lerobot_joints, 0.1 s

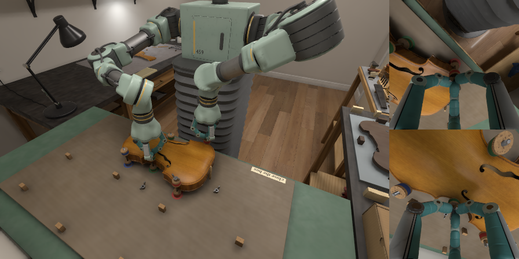R joints 76 14 -84 87 -140 111 124, 511 -22 916, 0 0 -100, -4 100 0, 8, tips 0 -12 132, 9 7 133, -10 8 130. L joints 106 23 -128 132 -119 66 -106, 342 108 917, 0 0 -100, -96 27 0, 2, tips 0 11 133, 4 -9 132, -6 -3 127. Torso joints 412. Base. Camera 850 332 1392, -69 -37 -62, -47 88 0
{"right_j1.pos": 76.3, "right_j2.pos": 14.5, "right_j3.pos": -84.3, "right_j4.pos": 87.3, "right_j5.pos": -139.8, "right_j6.pos": 111.1, "right_j7.pos": 123.7, "right_grip.pos": 6, "right_thumb_x.pos": 0.0, "right_thumb_y.pos": -12.3, "right_thumb_z.pos": 132.3, "right_index_x.pos": 8.5, "right_index_y.pos": 6.6, "right_index_z.pos": 132.7, "right_middle_x.pos": -9.9, "right_middle_y.pos": 8.2, "right_middle_z.pos": 130.0, "left_j1.pos": 105.8, "left_j2.pos": 22.8, "left_j3.pos": -128.5, "left_j4.pos": 132.0, "left_j5.pos": -119.1, "left_j6.pos": 66.1, "left_j7.pos": -105.9, "left_grip.pos": 2, "left_thumb_x.pos": 0.0, "left_thumb_y.pos": 11.0, "left_thumb_z.pos": 132.6, "left_index_x.pos": 4.1, "left_index_y.pos": -9.4, "left_index_z.pos": 132.3, "left_middle_x.pos": -5.5, "left_middle_y.pos": -2.7, "left_middle_z.pos": 126.9, "t1.pos": 412.1, "forward.pos": 0.0, "left.pos": 0.0, "turn_left.pos": 0.0}

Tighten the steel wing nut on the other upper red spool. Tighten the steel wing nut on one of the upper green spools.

{"right_j1.pos": 73.7, "right_j2.pos": 14.3, "right_j3.pos": -80.2, "right_j4.pos": 87.2, "right_j5.pos": -145.0, "right_j6.pos": 115.8, "right_j7.pos": 146.6, "right_grip.pos": 0, "right_thumb_x.pos": 0.0, "right_thumb_y.pos": -8.3, "right_thumb_z.pos": 130.3, "right_index_x.pos": 4.5, "right_index_y.pos": 1.6, "right_index_z.pos": 129.7, "right_middle_x.pos": -9.9, "right_middle_y.pos": 6.2, "right_middle_z.pos": 130.0, "left_j1.pos": 108.6, "left_j2.pos": 20.4, "left_j3.pos": -132.5, "left_j4.pos": 131.6, "left_j5.pos": -117.1, "left_j6.pos": 61.2, "left_j7.pos": -130.3, "left_grip.pos": 0, "left_thumb_x.pos": 0.0, "left_thumb_y.pos": 7.0, "left_thumb_z.pos": 130.6, "left_index_x.pos": 0.1, "left_index_y.pos": -5.4, "left_index_z.pos": 129.3, "left_middle_x.pos": -3.6, "left_middle_y.pos": -1.7, "left_middle_z.pos": 125.9, "t1.pos": 412.3, "forward.pos": 0.2, "left.pos": 0.1, "turn_left.pos": 0.0}
